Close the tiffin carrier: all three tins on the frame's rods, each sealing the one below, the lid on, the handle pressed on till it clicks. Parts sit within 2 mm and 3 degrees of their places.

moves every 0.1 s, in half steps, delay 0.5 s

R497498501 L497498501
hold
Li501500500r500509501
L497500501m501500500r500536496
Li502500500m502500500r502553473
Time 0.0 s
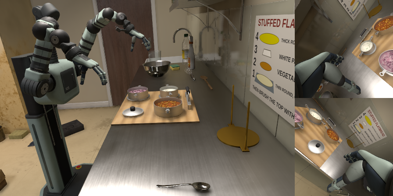C520 R436550451500600499599500483080t513490603i518589604m503590605r489590602e379495509 L481538561499600500402499518080t513510603i518411604m503411605r489410602e407499609

Lr502543457
Lr502519463
hold
Lr500501494
Lr500499496
hold
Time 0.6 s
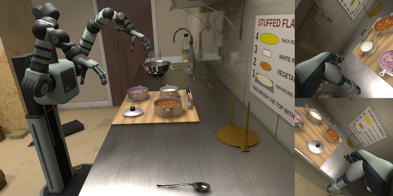C520 R436550451500600499599500483080t513490603i518589604m503590605r489590602e379495509 L481538561499600500402499518080t513510603i519411604m505411605r490458586e407499609

Ri501500500r500491501
Rm501500500r500464495
Ri502500500m502500500r502447472
Rr502458456
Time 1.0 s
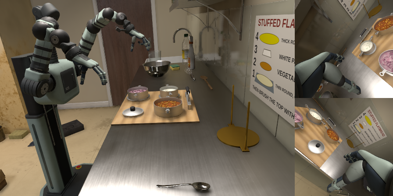C520 R436550451500600499599500483080t513490603i518589604m503590605r489590602e379495509 L481538561499600500402499518080t513511603i520411604m505411605r491468558e407499609

Rr502482465
Rr501497483
Rr500499494
Rr500500495
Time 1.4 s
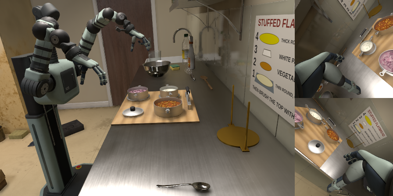C520 R436550451500600499599500483080t513490603i519589604m504590605r489564601e379495509 L481538561499600500402499518080t513511603i520411604m505411605r491466556e407499609

B501498500
B504492501
B508484502
B511475502
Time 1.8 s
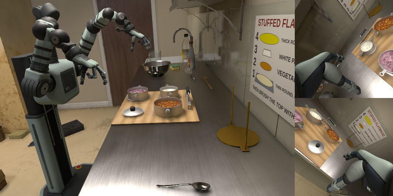C520 R436550451500600499599500483080t513489603i520589604m505590605r492533559e379495509 L481538561499600500402499518080t513511603i520411604m505411605r491466556e407499609

B515467503
B519460504
B522453504
R498500499 B524448505
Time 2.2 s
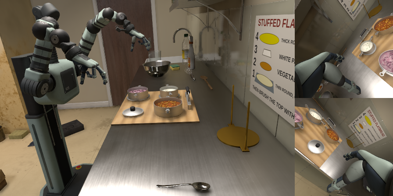C520 R436550450500600499599500483080t513489603i520589604m505590605r492533555e380495506 L482538560499600500402499518080t513511603i520411604m505411605r491466556e408499605

B526443506
B528440506
B529437506
B530435506
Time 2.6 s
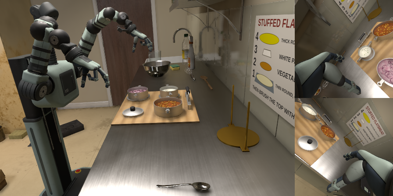C520 R443550432500600499599500484080t513489603i520589604m505590605r492533555e385495488 L487538542499600500401499517080t513511603i520411604m505411605r491466556e412499589

B531434506
B531435506
B529437506
B528440505
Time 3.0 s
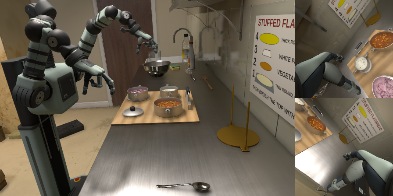C520 R451550410500600499599500486080t513489603i520589604m505590605r492533555e393495463 L493538522499600500401499515080t513511603i520411604m505411605r491466556e418499563

B526444505
B524448505
B521453505
B519460504
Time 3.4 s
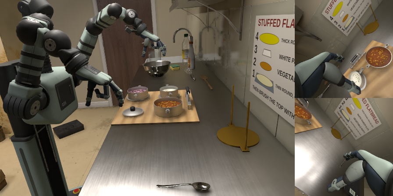C520 R463551379500600499599500488080t513489603i520589604m505590605r492533555e403495434 L503538491499600500401499513080t513511603i520411604m505411605r491466556e426499535

B515468503
B511476502
B507484501
B504492501
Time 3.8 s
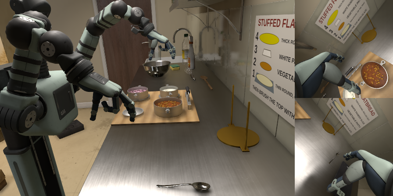C520 R471551360500600499599500489080t513489603i520589604m505590605r492533555e411495412 L509538472499600500401499512080t513511603i520411604m505411605r491466556e433499513

hold
hold
hold
hold
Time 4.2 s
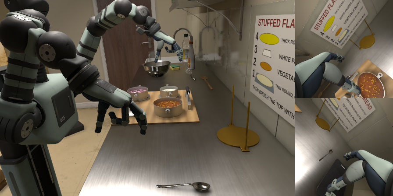C520 R476551347500600499599500490080t513489603i520589604m505590605r492533555e415495401 L514538460499600501401499511080t513511603i520411604m505411605r491466556e436499502

hold
R517508507503502499500t500502501i500495501m500498500 L514514496496498499500t500498501i500505501m500502500
R537516516508502496500t500506501i500492501m500494500 L530528493490496497500t500494501i500508501m500506500
R559526525510504495500t500509501i500490501m500491500 L543540490487496496500t500491501i500510501m500509500
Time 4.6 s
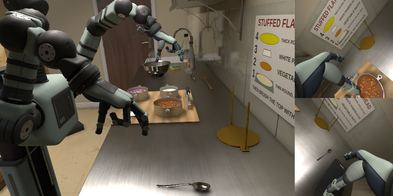C520 R476550347500600499599500490080t513489603i520589604m505590605r492533555e415495400 L514538460499600500401499511080t513511603i520411604m505411605r491466556e436499502

R573530529513504493500t500510501i500490500m500490500 L547544490487496496500t500490501i500510500m500510500
R578534533513504493500t500510500i500489500m500489500 L548544488487496496500t500490500i500511500m500511500
R578534533513506492500t500510500i500489500m500489500 L546544487485496495500t500490500i500511500m500511500
R576534530513506492500t500511500i500496500m500489500 L544544487485496495500t500489500i500504500m500511500
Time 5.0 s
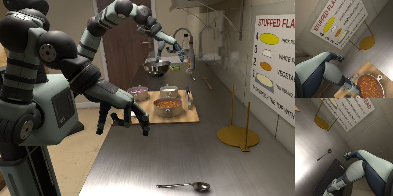C520 R479552347501600501599499489080t513491604i520585605m505588605r492533555e417495399 L516540458500600498401500510080t513509604i520415605m505412605r491466556e439501502

R578534533513506492500t500505500i500496500m500495500 L545544489487496494500t500495500i500504500m500505500
R578534533513506492500t500504500m500496500 L546544487487494494500t500496500m500504500
R578534531513506492500t500503500 L547546485485494495500t500497500
R578534531513504492500t501520496i499490498m500489497r500501498 L547546485485496495500t501480496i499510498m500511497r500500498
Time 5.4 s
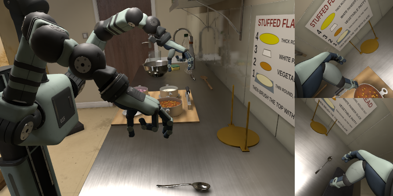C520 R495558354505599509599497486058t513503605i520572606m505575605r492533555e425499397 L527549456502599489400503507058t513497605i520428606m505425605r491466556e446507504

R578534531513504492500t500501500i500499500m500499500r500501500 L548544488487496496500t500499500i500501500m500501500r501500500
R578534531513506492500t500497500r500500501 L548544488487496496500t500503500
R578534531513506492500e547550483 L546544487485496493500r500500501
R578534533513506492500e547554483 L546546487485494493500
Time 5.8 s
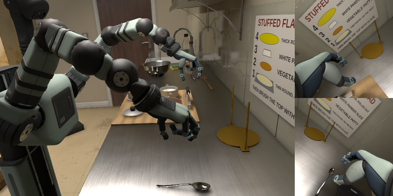C520 R512566361511598519598493481043t513511605i520567606m505567605r492533555e433505394 L537559452506598479400507502043t513489605i520433606m505433605r491466556e453514504

R578536533513506492500e545558478 L546544487485494495500
R578534533513506492500e544562474 L546544487487496496500
R578534531515506492500e543572470 L546546487487496496500
R576532530513506492500 L545546485487496496500
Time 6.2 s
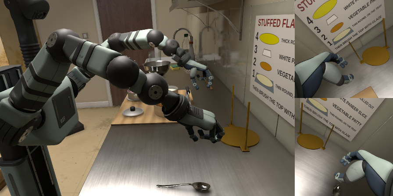C520 R530573367517595528597490477037t513515604i520564605m505565605r492534555e442513390 L547569449510595469400510499037t513485604i520435605m505435605r492466556e460523502

R571532527513506492500 L544544487485494495500
R555524524511504493500 L537536489487496494500
R537516516506502495500 L528528492491496495500
R516506509503502497500 L511514497
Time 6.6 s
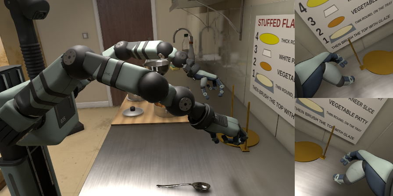C520 R547581375523590536595487472039t513514604i520565606m505565605r492534556e451525385 L558578446514591460401513494039t513486604i520435606m505435605r492466556e465533498

hold
hold
L495498503
hold
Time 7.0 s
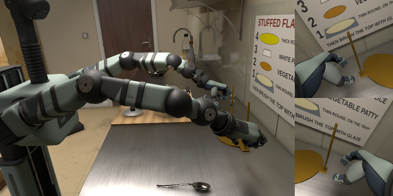C520 R562587380528586543594486468039t513514604i520565606m505565605r492534556e457540380 L568587443518586453402515489039t513486604i520435606m505435605r492466556e469543492

hold
hold
hold
R491496501 L493498502
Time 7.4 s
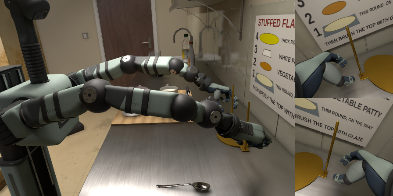C520 R563587381529585544593485467039t513514604i520565606m505565605r492534556e457541379 L569588443519586452402515488039t513486604i520435606m505435605r492466556e469544491

R489496503 L491496501
hold
hold
hold
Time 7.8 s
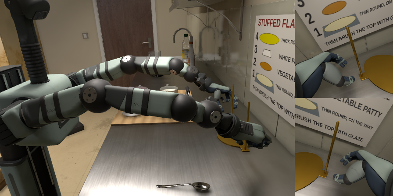C520 R563588381529585544593485467039t513514604i520565606m505565605r492534556e457541379 L569589443519586452402515488039t513486604i520435606m505435605r492466556e469544491

R498508518 L494510486498500499500
R499518535 L491520470
R500524546 L490528459
R500522546 L491526462
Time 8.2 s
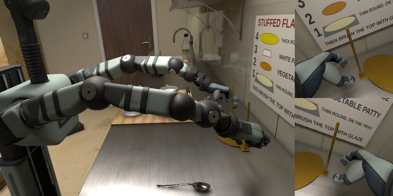C520 R562587381529585543593485467039t513514604i520565606m505565605r492534556e456540380 L568588443519586452402515488039t513486604i520435606m505435605r492466556e469544492

R492518537 L484522470500502500500
R483512526 L477514480
R474504515 L473504494
R470498509 L468500501
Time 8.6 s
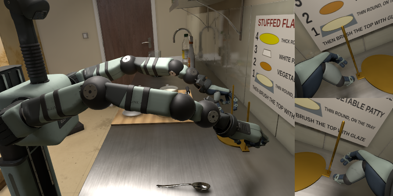C520 R563590385529585544593485467039t513514604i520565606m505565605r492534556e457541384 L568591438519585451402515488039t513486604i520435606m505435605r492466556e469546488

R455498505 L455498505
R441498502 L440500504e493480556
R427496504 L427498506e492480558
R421496505e468444515 L420498506e490480553
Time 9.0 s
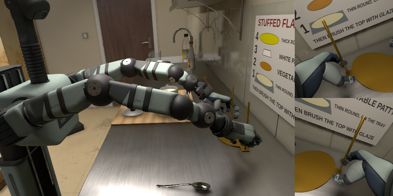C520 R562594392529585544593485467039t513514604i520565606m505565605r492534556e456538390 L565595432518585451402515489039t513486604i520435606m505435605r492466556e469546489

R419498506e465442497 L421498505
R421498505500498500500e464446487 L422500503
R422500503i500499499m500499499e466450481 L422500503i500501499m500502499
R423500505e467456485 L424500503
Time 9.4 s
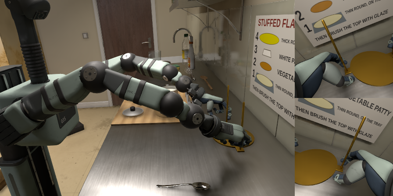C520 R552594393529585544593485467040t513514604i520566606m505566605r492534556e451527397 L555596433519585451402515489040t513486604i520434606m505433605r492466556e468540500

R427500506 L427500504
R436498505i500499500m501498500e472472495 L434500504
R451498503e479478487 L451498503
R470496501e486486483 L470496501m501501500
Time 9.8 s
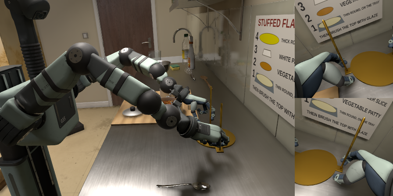C520 R534593394529585544593485467040t513514604i520566605m505566605r492534556e443515395 L537595434519585451402515489040t513486604i520434605m505434605r492466556e465536510

R494486498e493494489 L496486501
R510472495e494494494 L510472501i500500501m501501501
R511450493 L511450504
R505436491m499501500 L506436506m499499500
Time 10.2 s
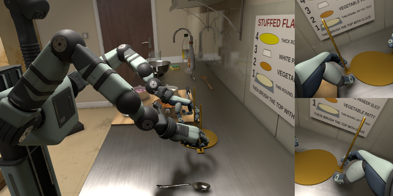C520 R522593395529585544593485467040t513513604i520566605m505566605r492534556e437508394 L525595435519585451402515489040t513487604i520434605m505434605r492466556e462533514

R500438494 L500438508
R497452495 L496452505
R499472497 L499474502
L500490500
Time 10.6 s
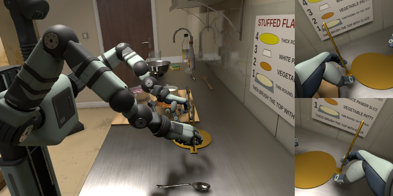C520 R521590394529585544593485468039t513513604i520565605m506564605r492534556e434505392 L525592436518585451402515489039t513487604i520434605m506435605r492466556e461530515

hold
hold
hold
hold
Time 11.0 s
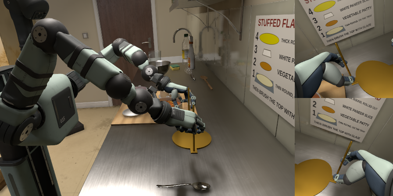C520 R522578393529585544593485467039t513513604i520565605m505565605r492534556e429501392 L525580437519585451402515489040t513487604i520434606m505434605r492466556e458526516

R498498499 L500498500
R501500498
hold
L498500499
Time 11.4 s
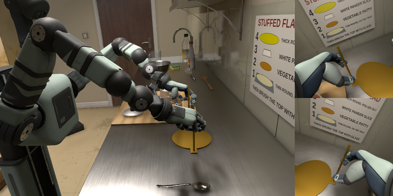C520 R522578393529585544593485467039t513513604i520565605m505565605r492534556e429501392 L525580437518585451402515489040t513487604i520434606m505434605r492466556e458525516

hold
hold
R497494501 L498494499
R497484501e504488501 L498484499e504492499
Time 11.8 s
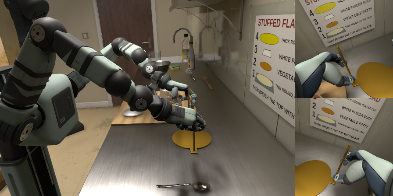C520 R522578393529585544593485467039t513513604i520565605m505565605r492534556e429502392 L526580437518585451402515489040t513487604i520434606m505434605r492466556e458526516

R498470499e506474502 L498470499e504476499
R496456499e504462499 L497458501e503462499
R496446499e500458500 L496446501e499456497
R498446499e498458499 L496446499e499456497
R498456499e504462499 L498456499e501460496
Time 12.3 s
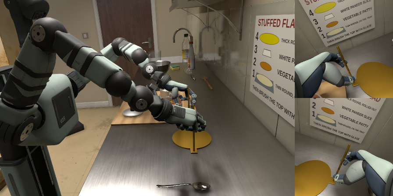C520 R522578393529585544593485467039t513513604i520565605m505565605r492534556e429500392 L526579437518585451402515489040t513487604i520434606m505434605r492466556e458525515

R497460501e505462497 L498458499e503462497
R498460499e505460497 L498458499e503462499
R498456499e504460499 L497456501e503460499
R497456501e504460499 L496456501e503460499
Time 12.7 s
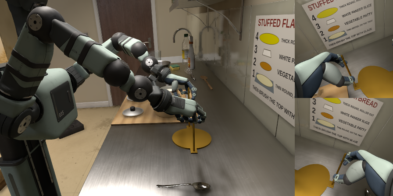C520 R522568393529585544593485467039t513513604i520565605m505565605r492534556e428491392 L526570437518585451402515489040t513487604i520434606m505434605r492466556e458516516

R497456501e504460499 L496456501e503460499
R496458499e504460499 L498458499e503460497
R498464499e509462499 L498464499e503462497
R498476499e511470499 L498474499e505470497
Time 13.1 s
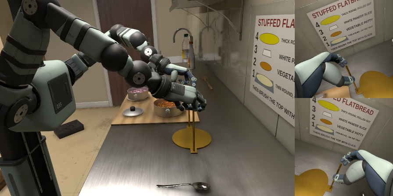C520 R522559393529585544593485467039t513513604i520565605m505565605r492534556e428482392 L526561437518585451402515489040t513487604i520434606m505434605r492466556e458507516

R498488499e509486499
Re504498499
hold
hold
